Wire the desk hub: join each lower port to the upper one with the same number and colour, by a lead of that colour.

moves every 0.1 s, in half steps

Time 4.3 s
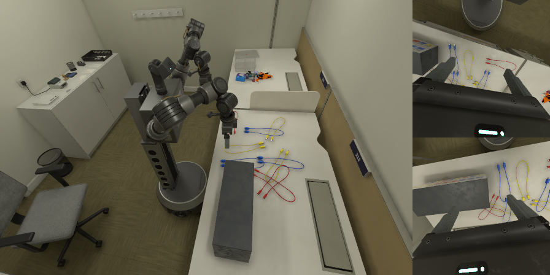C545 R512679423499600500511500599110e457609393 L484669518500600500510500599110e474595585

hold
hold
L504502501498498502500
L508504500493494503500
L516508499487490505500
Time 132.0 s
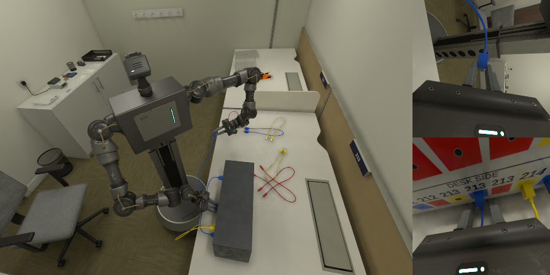C545 R491774375570570487482500402034e379722363 L493741499408537486461414534020e556653533

R498496502 L500500498
R481482502 L501496486501500504500
R462462506 L500494473502502509500
R443438510 L499492459503502515500
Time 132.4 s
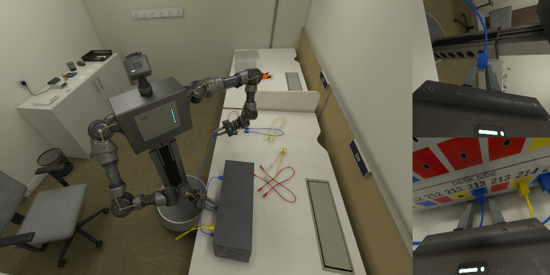C545 R488771376570570487482500402034e376721361 L493741497407534486463413533020e556654531

R430420512 L501488449506500520500
R424406512 L500484441508500528500
R427404515498496500500 L499482436509500533500
R445414519497486495500 L500480434513498535500
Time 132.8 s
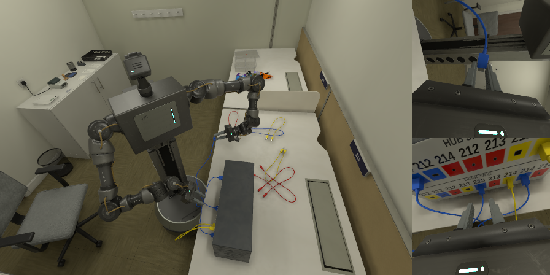C545 R473752379571569488483500401034e366718356 L493738485402516488481406528020e560661522

R468430524494470491500 L499476436514496538500
R505450536491454486500 L498472442518494539500
R533460546487442483500 L497472448518494539500
R548462555484438480500 L498470453520494539500
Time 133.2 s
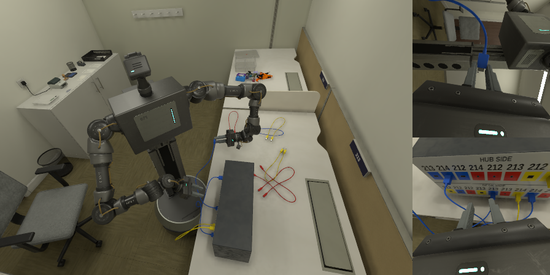C545 R475743386578562506513493401034e363713350 L493733474401493486505401516020e562669512

R547454559482438478500 L499470457520494539500
R541446566481438475500 L498468461523494538500
R531438566481440474500 L495466464523494538500
R520430568483442474500 L495464466525494538500
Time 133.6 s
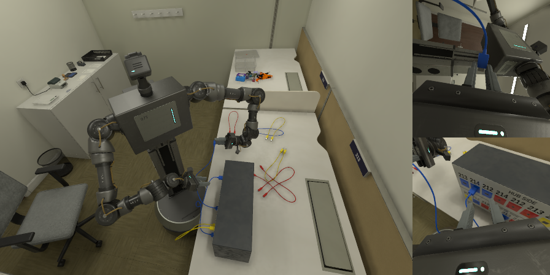C545 R482732398580551532549476416034e371709347 L492726466407471479529404502020e560676511

R512422568483444474500 L494462468523494538500
R504416570485444476500 L496460471523494538500
R495412573485446476500 L496458472522494539500
R487408573487448477500 L493454474522496539500
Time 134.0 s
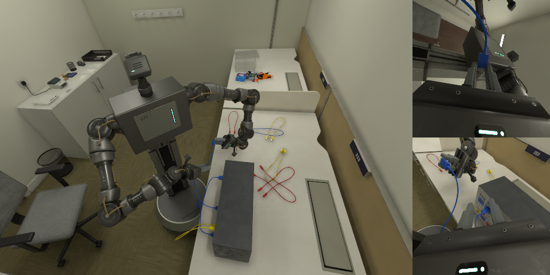C545 R482716412572544554570459441034e380701342 L492719460417452471553416490020e554683519

R480406574488448477500 L491452476520498539500
R474406574490446479500 L490450478518500539500
R476418575494448482500 L492450480517500536500
R492452574497458487500 L493454484513500533500
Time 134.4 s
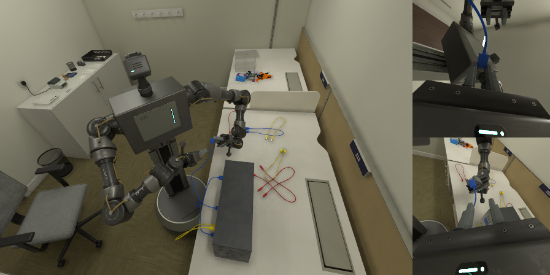C545 R478699426555539574579446470034e391690338 L490709456431437465571433480020e543692531

R511486572498470491500 L493456486511500527500
R524510562 L494464489506502522500
R525516546500496498500 L496474491503502515500
R517512526 L497486495
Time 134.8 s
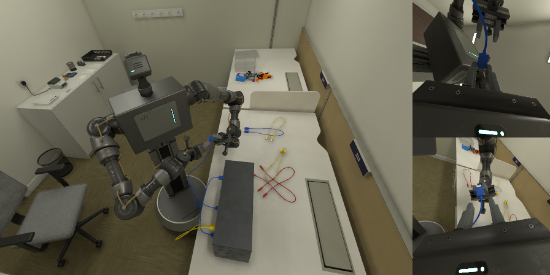C545 R482700436549538579580444478034e402690343 L489703455439430463579443477020e533698538

hold
hold
hold
hold
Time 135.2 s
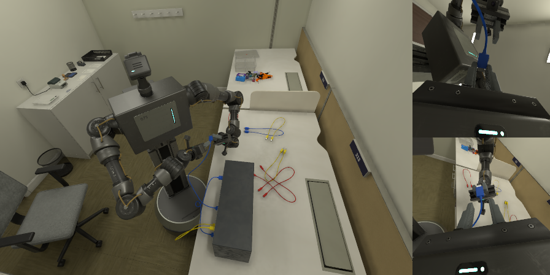C545 R483701438549537579579444477034e403691344 L489703454439430463579444477020e532698539

hold
hold
R509508514
R518518530
R526524542
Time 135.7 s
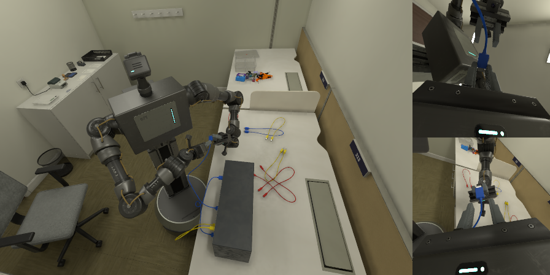C545 R484702440549537579579443477034e405692346 L489703454439430463579444477020e532698539

R525522544
R523518538
R518514530
R510508519
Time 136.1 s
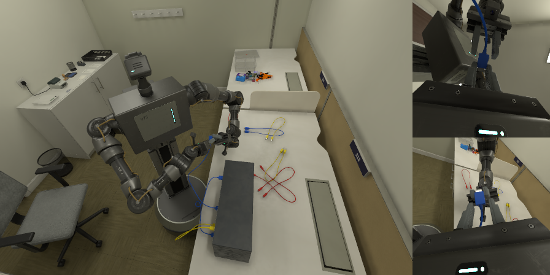C545 R489706448549537579579444477034e411695352 L489703454439430463579444477020e532698539

R505504507
hold
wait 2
R500500500500500500466
hold
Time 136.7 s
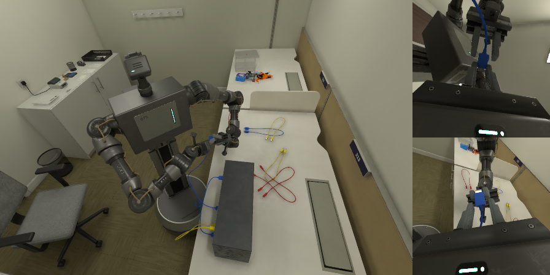C545 R490706449549537579579444477034e412696353 L489703454439430463579444477020e532698539

hold
hold
hold
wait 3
L498500500500500500512
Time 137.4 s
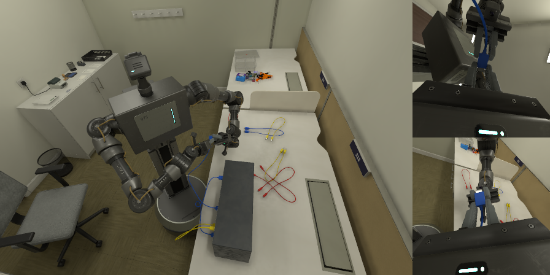C545 R489706449549538579580444478020e412696353 L489703454439430463579444477020e532698539

hold
hold
hold
hold
hold
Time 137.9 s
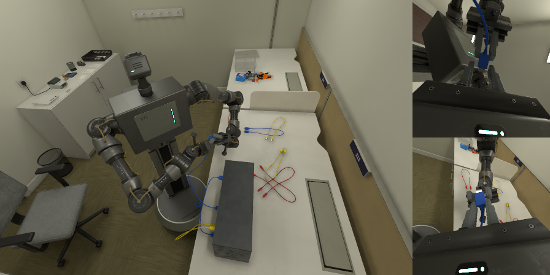C545 R490706449549537579579444477020e412696353 L489703454440430463579444477032e532698539

R498500500 L509510506
L524526513
L539546520500494490500
L547558520499484475500
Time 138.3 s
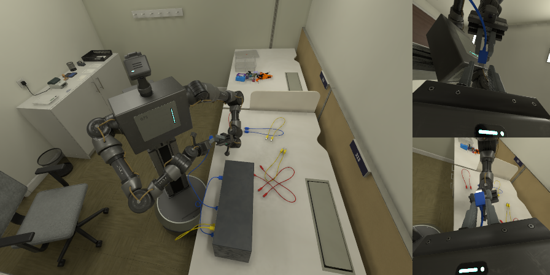C545 R489706449549537579579444477020e411696353 L494708457438432461578441479032e533698538

R500504498502502502500 L556566516498474461500
R502514492501504506500 L562572507496468450500
R501526484500510510500 L569574500496466444500
R501534478501516515500 L572574497494468440500
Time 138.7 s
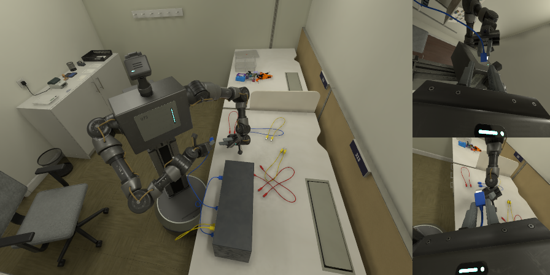C545 R490710447551540577581447474020e411697353 L506722458428453449557418495032e541689536

R501540474503522517500 L578572496494470440500
R504544472502526521500 L581570495494472440500
R504546470504532521500 L587568496497474438500
R504542472505536524500 L588568498497478438500
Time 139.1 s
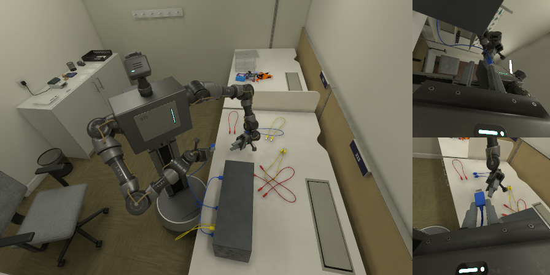C545 R490718441558545568581459458020e407700353 L522736458425482436519402505032e548682533

R501540474508538522500 L592564499497482438500
R503536474508538520500 L594562500497486436500
R503534476508538518500 L598558502498488434500
R503530478508540518500 L601556507500490434500
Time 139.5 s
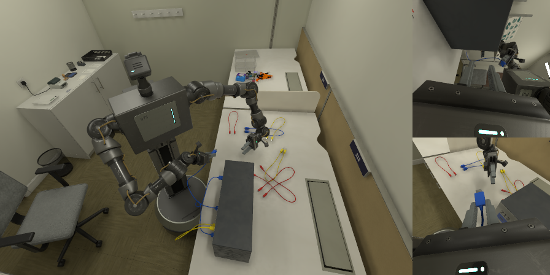C545 R491724437566550556574471439020e402706355 L538746458429508430482402508032e553676529

R502528480509540516500 L602550511500494434500
R502526480509540514500 L605546514502498435500
R502526480509540514500 L606540518503502435500
R502524482510542512500 L608536521507504436500
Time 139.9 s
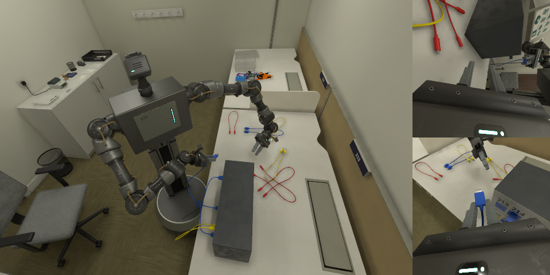C545 R491730433573554540557482420020e399712359 L558756461440537429442419507032e556671525

R501522484510542512500 L611530528509508437500
R499524484510542512500 L612524532511514437500
R501522484510542512500 L611516538513518439500
R501522486510542512500 L610508542514522442500
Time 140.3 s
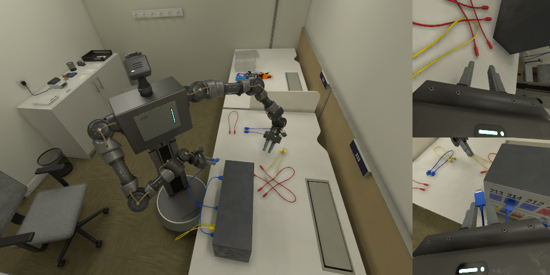C545 R492734430578559523534492406020e397718366 L580761467456563436415448508032e560665520

R501522486508542512500 L607500547516526444500
R499522485508542512500 L605492553519530447500
R499524487506542511500 L602486558521534451500
R501522488506542511500 L595478563522538454500
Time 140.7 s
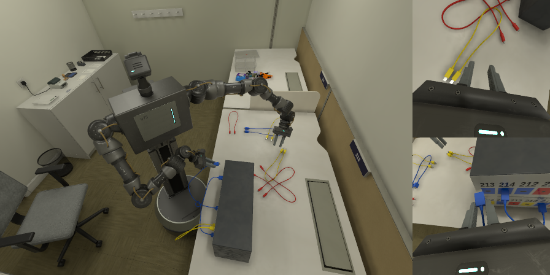C545 R492739427576565502504499400020e398722373 L603759479473584454405482524032e563661513

R502524488504540511500 L587476563525544458500
R504526491504536511500 L578474566527550461500
R506532493503524507500 L559490551525548469500
R509538496501512504500 L532520531519540477500
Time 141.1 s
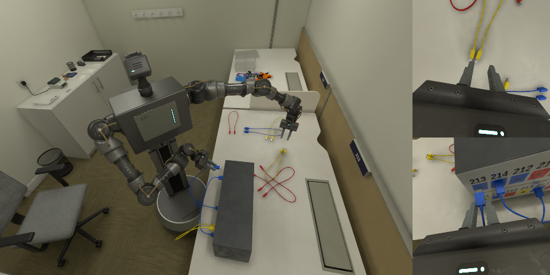C545 R493745426571569488483501402020e405719374 L617756490484595475414499550032e566658504

R511538496 L509546508513526486500
R510534500 L495558495
R508522500 L493546492
R504510501 L495524495
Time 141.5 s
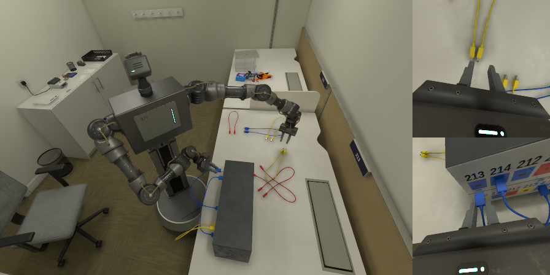C545 R495750425571570487482500402020e408715371 L617765490486597480418500557032e566664500

R500502500
hold
hold
hold
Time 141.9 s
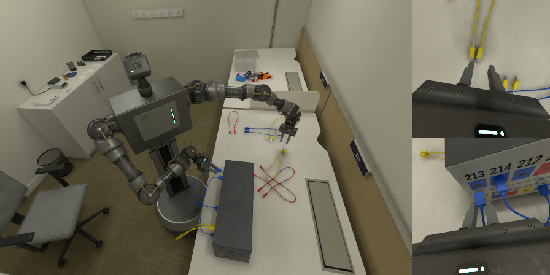C545 R495751425571570488482501402020e408715371 L616765489486597480418500557032e566664500

R500500500
L500500500
hold
L498500500
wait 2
L500500500
R502500500
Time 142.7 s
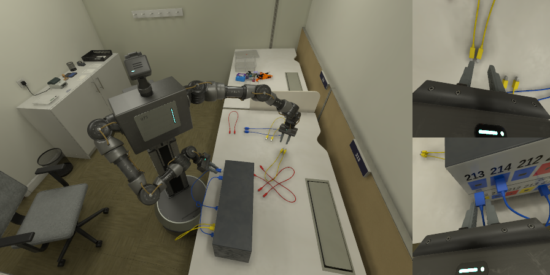C545 R495751425571570487482500402020e408715371 L616765489486597480418500557032e566664500

R511500496
R522500494500502500500
R528500492
R528500494
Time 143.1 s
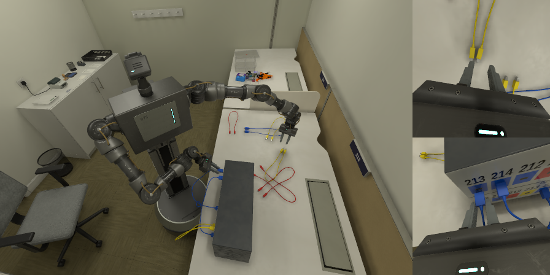C545 R498751424570570487481500402020e409716373 L616765489486597480418500557032e566664500

R526500495
R524500495
hold
R524500495
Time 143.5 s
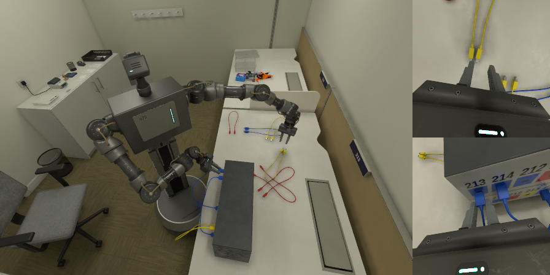C545 R499751424570570487481500402020e409717375 L615765489486597480418500557032e566664500

R524500495498500498500
R522500494 L504504499
R519500496
R521500496
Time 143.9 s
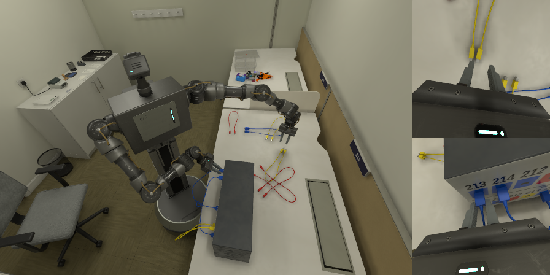C545 R500751424570570487482499402020e410716375 L616765489486597480418500557032e566664500

R524500495
hold
R526500495
hold
hold
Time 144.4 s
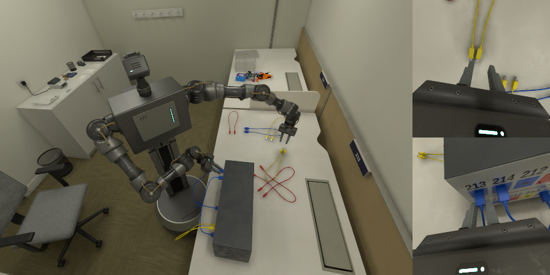C545 R500751424570570486482499402020e410717375 L615764489486597480418500557032e566664500

R502502500500500498514
R498500500
R498500500500500498500
R496498499
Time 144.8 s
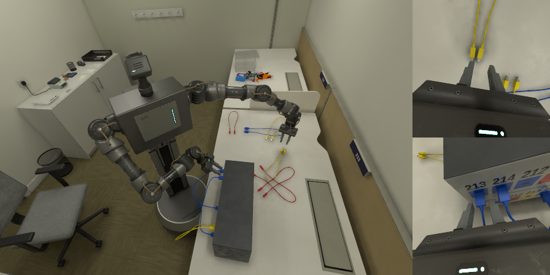C545 R501751424570570487482499402034e410716374 L617766489485597480418500557032e566664500

hold
hold
hold
hold
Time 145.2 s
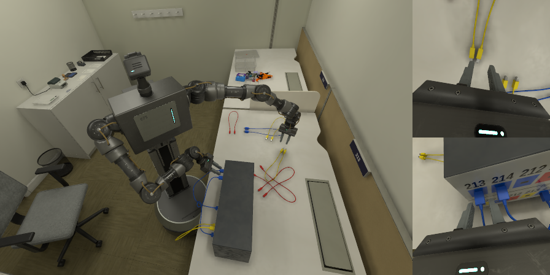C545 R500751424570570487482500402034e410715373 L616765489486597480418500557032e566664500

hold
hold
hold
hold
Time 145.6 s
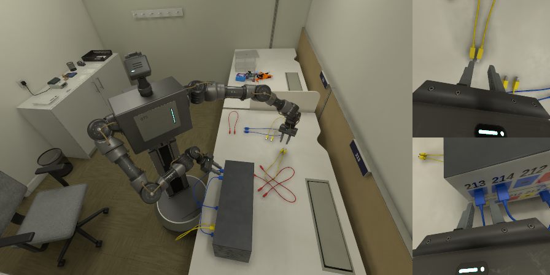C545 R500751424570570487482500402034e410715373 L616765489486597480418500557032e566664500

R496494501 L491508484495494505482
R491490502 L480514467492488510500
R485484503 L473508455490496510500
R481482502 L474498458493508505500
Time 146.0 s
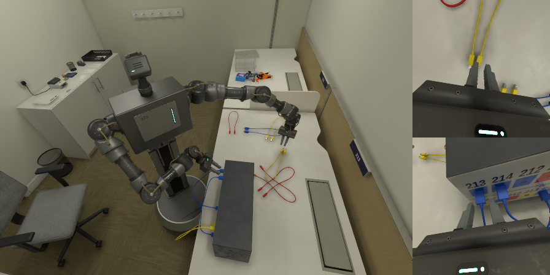C545 R499749424570570487482500402034e409716373 L613767484482595475416498554014e565666499

R477480503 L480510467498518498500
R477480503 L486532481503518495500
R479482504 L489554485
R483484503 L490558488500504498500
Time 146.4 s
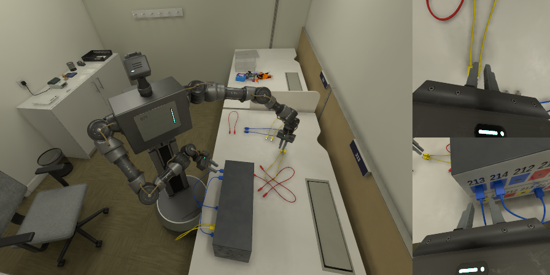C545 R494745425570570487482500402034e406718374 L610772480481596477422500562014e565668497

R487486503 L488554487
R489490502 L490544490
R491494502 L493526494
hold
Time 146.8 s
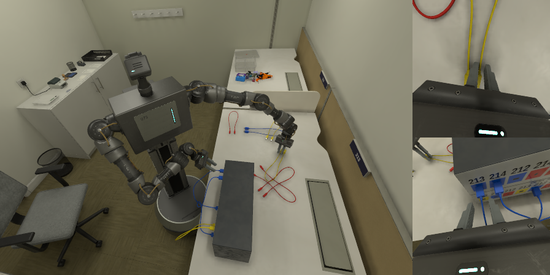C545 R492743425570570487482500402034e405719374 L608781477481595477422500562014e563676494

hold
L500500500
hold
L500500500500500500486
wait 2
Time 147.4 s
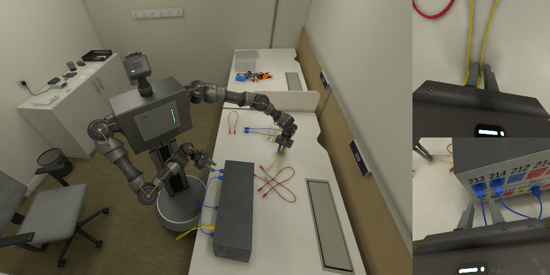C545 R492743425570570487482500402034e405719374 L609781477481595477422500562013e563676494

hold
hold
hold
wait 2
L495480503
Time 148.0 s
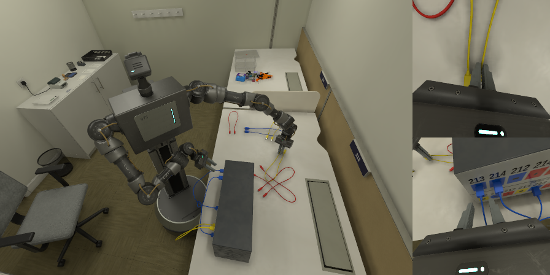C545 R492743425570570487482500402034e405719374 L609781477481595477422500562004e563676494

L488462508500500498500
L471466520
R498498500 L455490529
L462516527
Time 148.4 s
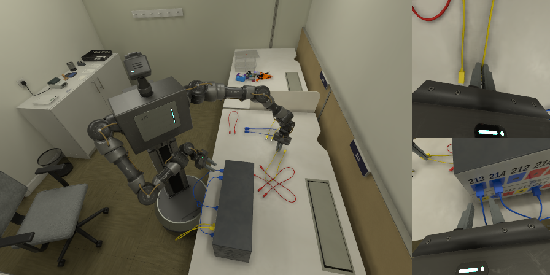C545 R492743425570570487482500402034e405719374 L604777481482596477422500562004e565666503

L481530512
L496526501
hold
L500500500
